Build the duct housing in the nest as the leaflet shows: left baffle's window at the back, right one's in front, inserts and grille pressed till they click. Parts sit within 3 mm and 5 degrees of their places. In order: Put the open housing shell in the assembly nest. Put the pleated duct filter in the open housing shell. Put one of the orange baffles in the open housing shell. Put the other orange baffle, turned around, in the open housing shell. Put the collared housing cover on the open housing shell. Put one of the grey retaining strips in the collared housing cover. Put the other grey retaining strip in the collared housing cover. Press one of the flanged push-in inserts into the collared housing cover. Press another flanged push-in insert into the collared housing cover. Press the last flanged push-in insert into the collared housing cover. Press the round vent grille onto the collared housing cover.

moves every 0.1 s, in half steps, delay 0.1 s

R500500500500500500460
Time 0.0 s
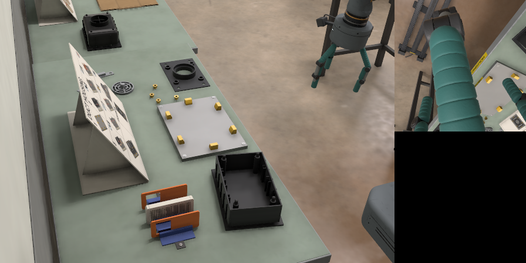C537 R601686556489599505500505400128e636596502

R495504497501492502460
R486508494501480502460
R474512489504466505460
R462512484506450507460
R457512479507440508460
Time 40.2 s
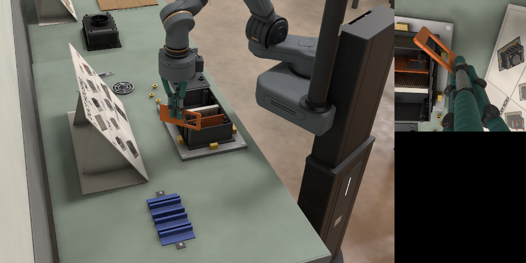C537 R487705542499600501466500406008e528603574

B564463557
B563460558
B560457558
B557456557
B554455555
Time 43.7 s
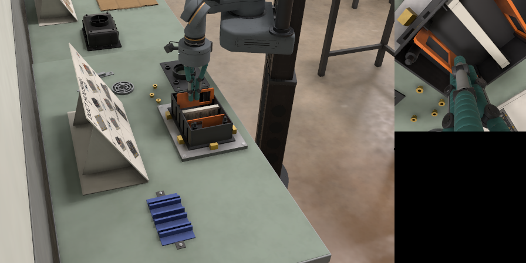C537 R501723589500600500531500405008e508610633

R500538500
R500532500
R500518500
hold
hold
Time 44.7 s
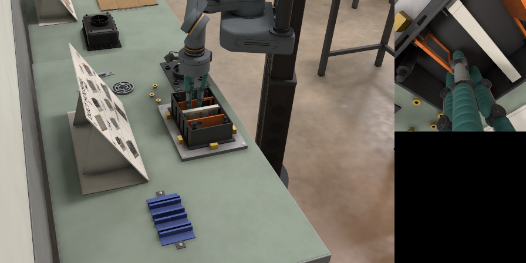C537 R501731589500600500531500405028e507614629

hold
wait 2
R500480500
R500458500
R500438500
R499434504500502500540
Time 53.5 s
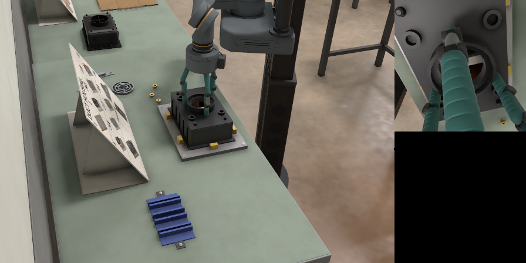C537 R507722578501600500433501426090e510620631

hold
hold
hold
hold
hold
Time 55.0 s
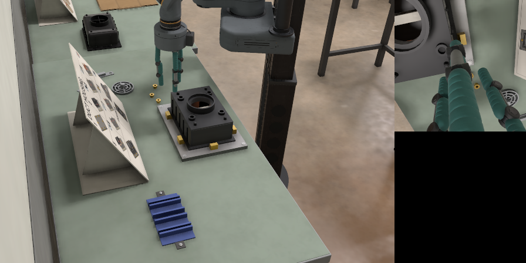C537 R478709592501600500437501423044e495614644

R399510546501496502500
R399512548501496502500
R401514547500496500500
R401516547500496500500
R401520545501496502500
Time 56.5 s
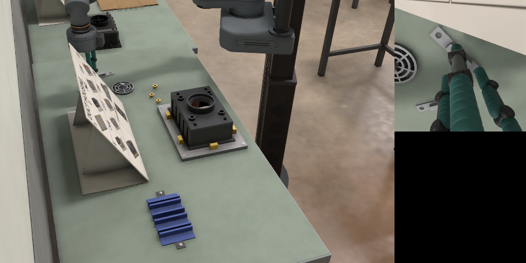C537 R407732625502600500445501416042e455641655

R498504499
hold
hold
hold
hold
R502522499498500501500
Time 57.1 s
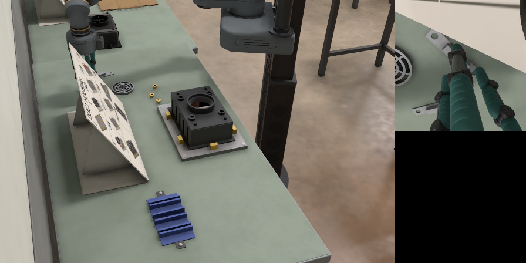C537 R407733625501600500445501416042e454643654

R502542499496498501500
R502544499
R501532498
R502518499
R500506500
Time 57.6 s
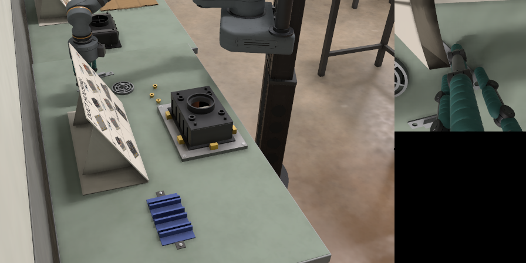C537 R407741624501600499446499416042e453646655

hold
R498498501500500500470
hold
R500500500
hold
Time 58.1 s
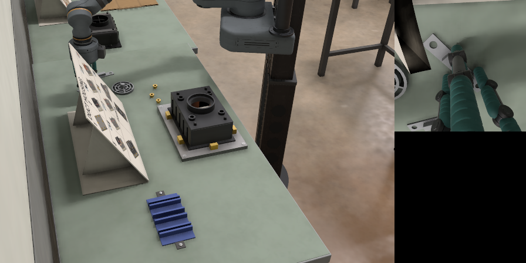C537 R407742624500600499446499416032e453647655

hold
hold
hold
hold
hold
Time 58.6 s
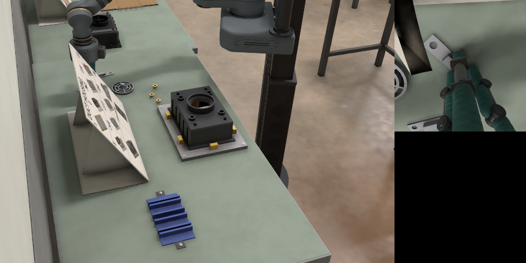C537 R407742624500600499446499416022e453647655

hold
R500488500
R502474499
R512454492500498500500
R529440483500494500500e523458500
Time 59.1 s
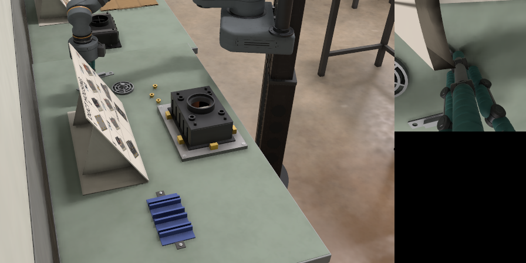C537 R407738624500600499446499416022e455643655

R551436469500488500500e536450496
R569442457502484499500
R579450448501482498500
R583458447501480498500
R584466446499480498500
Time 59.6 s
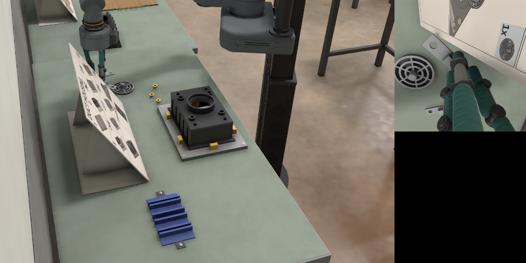C537 R421724615499600499456498410022e464631653

R586468444499480498500
R586472444501480498500
R585476442502480499500
R587478441500480500500
R588478443500480500500
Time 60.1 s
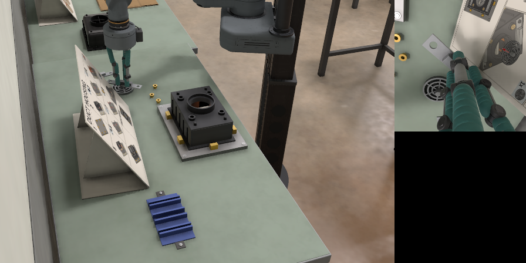C537 R444716601500600499474499403022e478622646

R588480443499478498500
R588484443501478498500
R588486443502480499500
R586488444500480500500
R590488443500478500500
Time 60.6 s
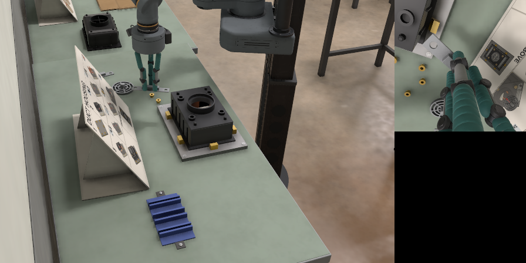C537 R468711585500600500493500400022e491619638

R587490441499478498500
R587494441499480498500
R589496441500480500500e547514459
R588498443500478500500
R588502443500478500500
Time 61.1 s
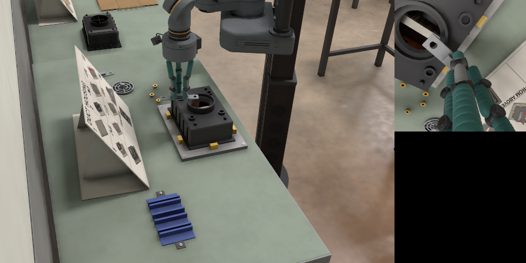C537 R495708568500600500515500401022e506621624

R582508445500480500500
R575516449500482500500
R552520464498488499500
R530522481498494499500
R510514493
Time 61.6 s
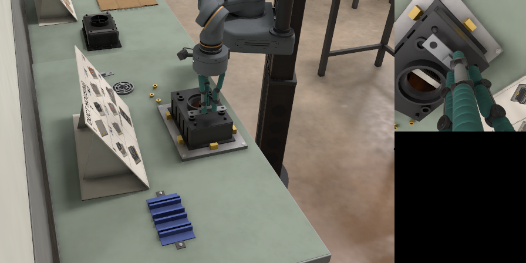C537 R514712556500600500530500405022e515626614

hold
hold
hold
R502510501498498501500
R505522503498496501500
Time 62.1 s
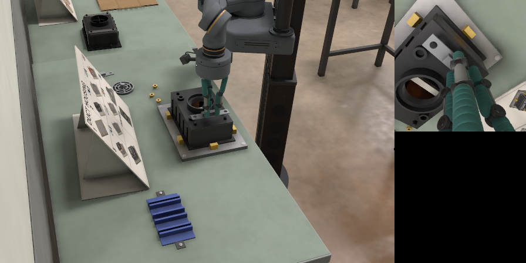C537 R514713556501600500530500405022e515626614

R503524503
R501522502
R500520500
R500518500
hold
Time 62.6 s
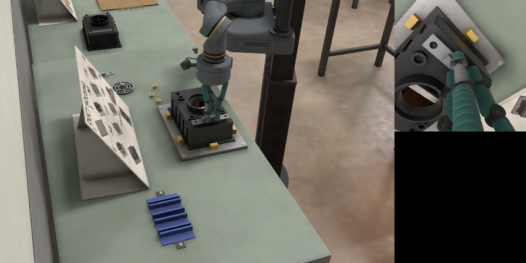C537 R515718556501600499532499405022e515628614

R500504500
hold
hold
R500500500500500500514
hold
hold
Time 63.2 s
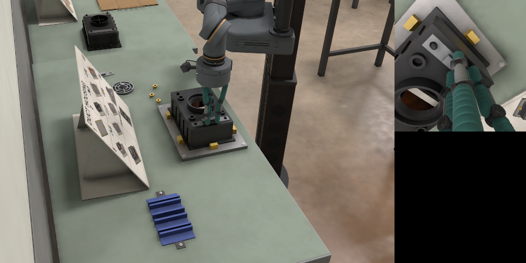C537 R515720556501600499532499405025e515629614

hold
hold
hold
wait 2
R500484500
R499466502500500500506
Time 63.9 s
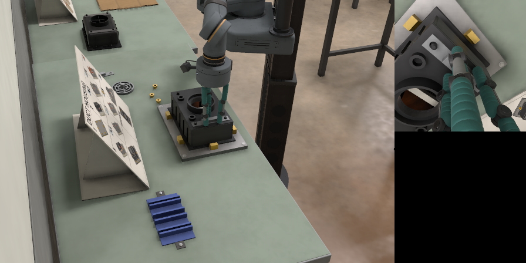C537 R515719556501600499532499405036e515628614

R489454512500508500500
R474452526500522500500
R449458548500540500500
R432468566502554499500
R422478577502560499500
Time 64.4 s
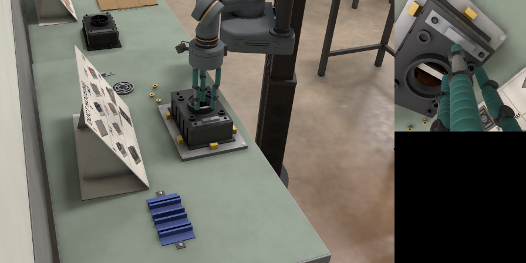C537 R505708566500600499505498400042e510620624

R421488579502564499500
R421494579502564499500
R421498579501564498500e456490565
R419502580501566498500
R419504582502564499500
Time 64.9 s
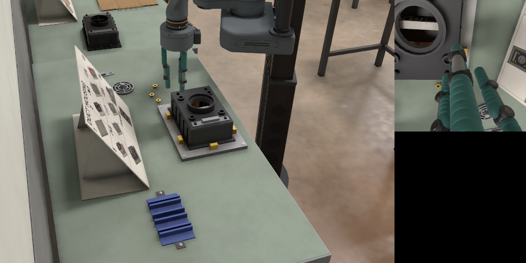C537 R485706585500600499452499412042e500615639

R421506579502564499500
R420508577502564499500
R419510580502564499500
R419512580500564500500
R419514580500566500500
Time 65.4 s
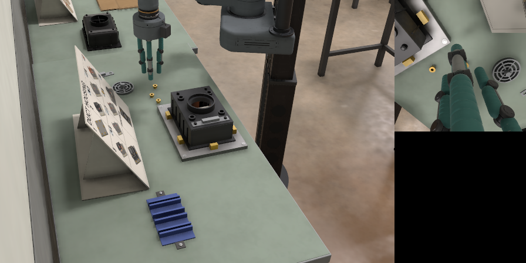C537 R463708606501600499411500455042e490613654

R421516579500564500500
R421518579502564499500
R420520577502564499500
R420522577500562500500
R420524577500562500500
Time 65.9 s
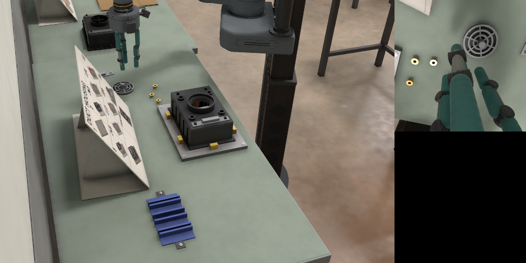C537 R439714629501600499402501520042e477616668

R422526577500562500500
R422530577501562502500
R424536574501562502500
R425540574501560502500
R432546566501554502500
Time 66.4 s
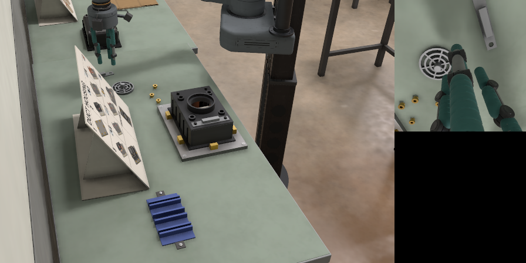C537 R418722650501600499430502571042e464623677

R441550556500546500500
R462548536500530500500
R480538518501514502500
R493520504501504504500
Re503508503
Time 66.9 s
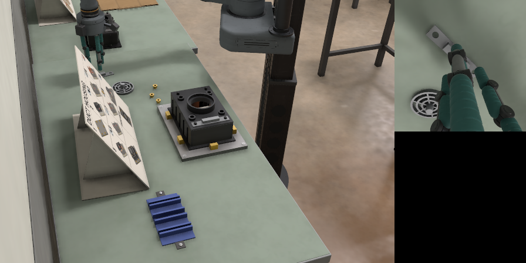C537 R409733659502600499450502586042e456632681

hold
hold
R500524500
R500546500500500500500
R500546500
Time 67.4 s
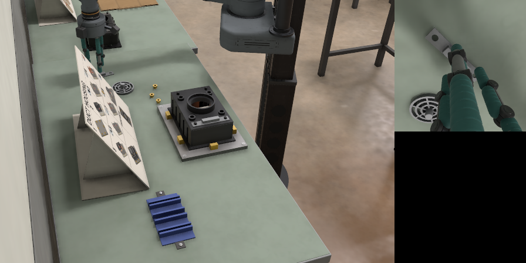C537 R409737659501600499450501586042e456634681

R499532498
R502516499
R500504500
hold
R500500500500500500470
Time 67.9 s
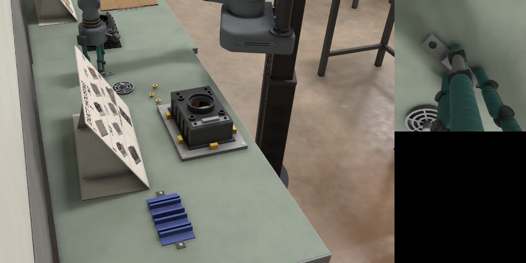C537 R409742659501600499450501587042e455638681

hold
hold
hold
hold
hold
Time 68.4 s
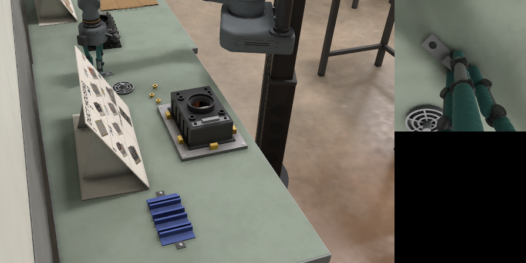C537 R409742659501600499450501587023e455638680

hold
hold
hold
hold
R500488500
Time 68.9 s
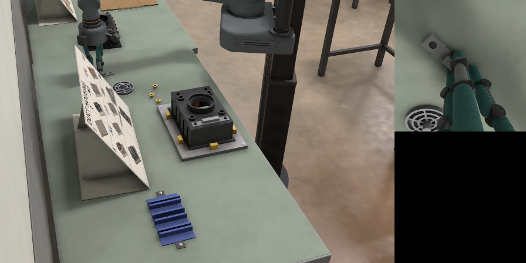C537 R409742659501600499450501587022e455638680

R501474498
R514454492
R530440481500502500500
R551436467500504500500
R571444457501506498500
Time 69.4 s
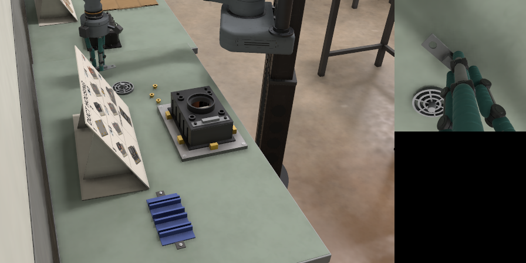C537 R413732656500600499451501587022e459631681

R581452449501506498500
R583458447501504498500
R586464444499506498500
R588468443499506498500
R588472443501506498500
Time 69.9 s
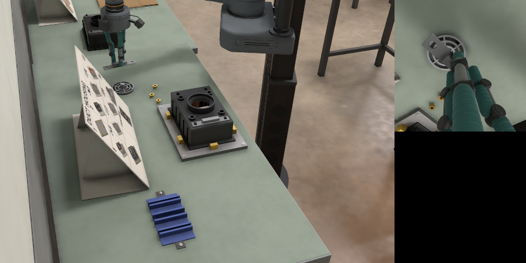C537 R435720642500600499455501590022e474617676

R590474443501506498500
R589478441499506498500
R590480443499506498500
R588482443e544494479
R590484443499504498500e543494477
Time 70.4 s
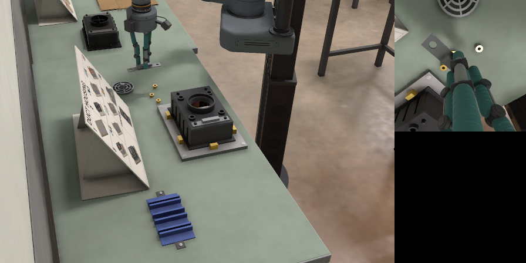C537 R462713625500600500460500592022e490610669

R590486443499506498500
R589486441499506498500
R591492440501506498500
R589496441500506500500
R586500444500506500500
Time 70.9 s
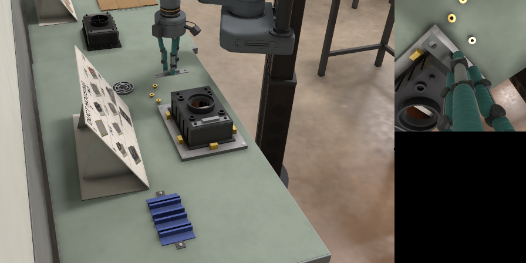C537 R484710611500600500465500594022e499608662

R579506450500506500500
R556514463
R533520478
R514514492
hold
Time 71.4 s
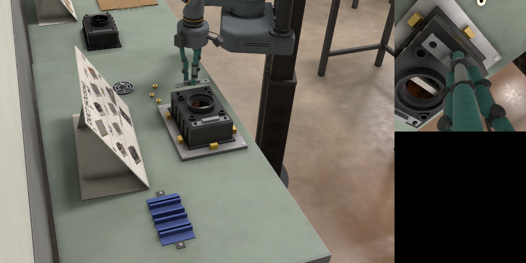C537 R500713601500600501469499595022e506610652

hold
hold
R498510499498500499500
R498520499
R500524500
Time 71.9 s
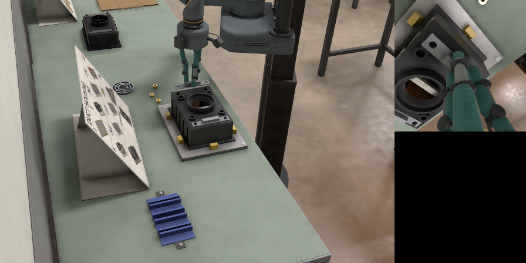C537 R500715601501600499469501595022e506610652

R500522500
R500520500
R500518500
hold
R500504500
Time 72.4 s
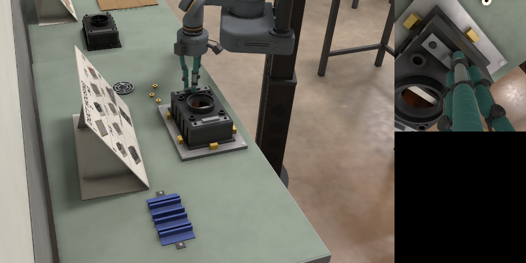C537 R500720601501600499469501595022e506613651

R500500500500498500500
hold
hold
R500500500500500500514
hold
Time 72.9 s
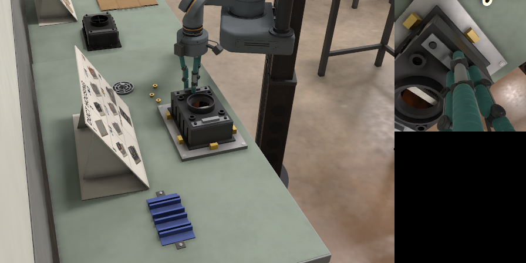C537 R500720601501600499468501595022e506613650

hold
hold
hold
hold
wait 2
R500484500
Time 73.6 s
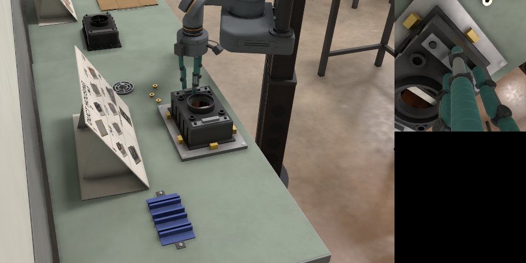C537 R500720601501600499468501595036e506613650

R497466503
R487462520
R474468539
R462488557
R455512567502502499500
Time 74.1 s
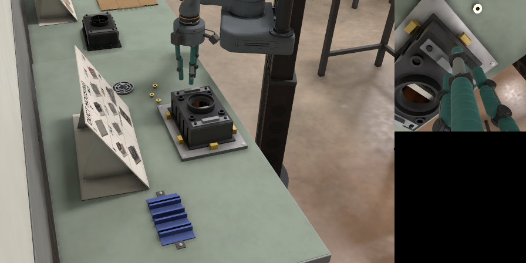C537 R494713608501600499468501595036e504608659

R458540562
R466558549
R477572536
R486576523
R493562510e492538486
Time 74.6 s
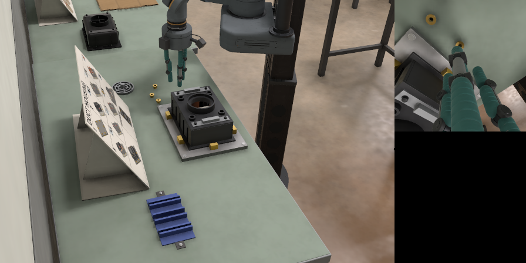C537 R486729620501600500469501595036e499613661

R497540503e495528489
R501518502
hold
hold
R500500500
R500504500500500500493
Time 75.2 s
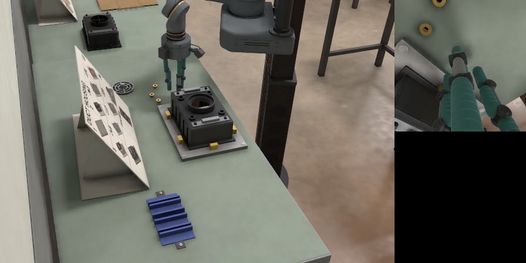C537 R486734621501600500469501595036e499617659

R499518498
R499532498
R500534500
R500524500
hold
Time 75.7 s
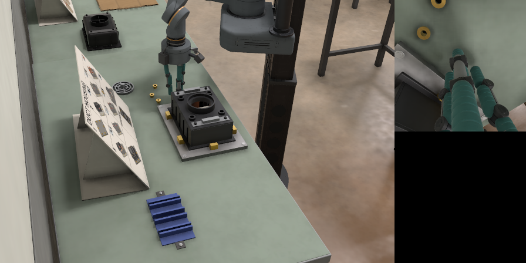C537 R486740621501600500469500595029e497621656

R500502500
hold
R498500501502500499478
R498500501
hold
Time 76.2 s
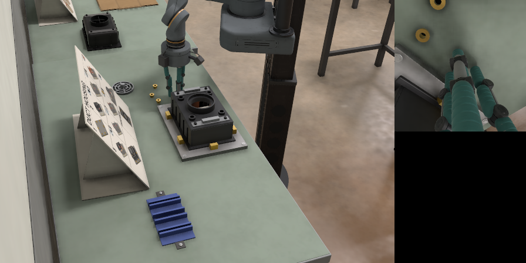C537 R486741621501600500469500595026e497621656

hold
hold
hold
hold
hold
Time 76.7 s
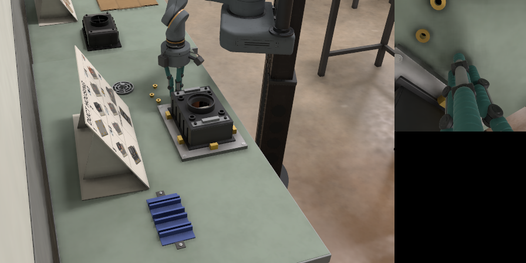C537 R486741621501600501469500595015e497621656

hold
hold
R500488500
R502472499
R503446495
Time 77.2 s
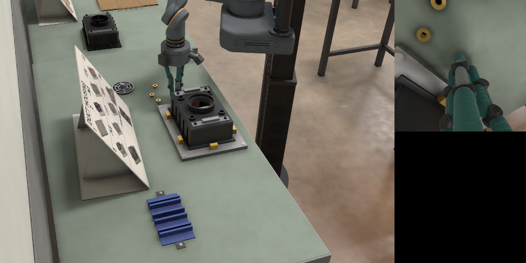C537 R486739621501600500469500595015e497620656

R503424489
R505412474501500502500
R509410458
R513418438
R516432425
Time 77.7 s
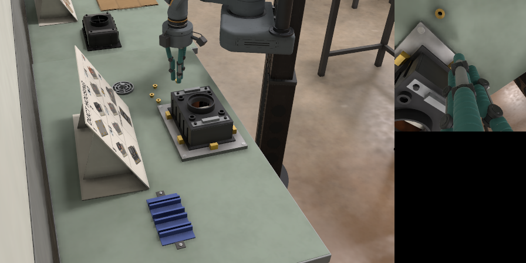C537 R488718614500600500469500595015e501610661

R518448411
R522460402
R522472398
R524484395
R524496395498500501500
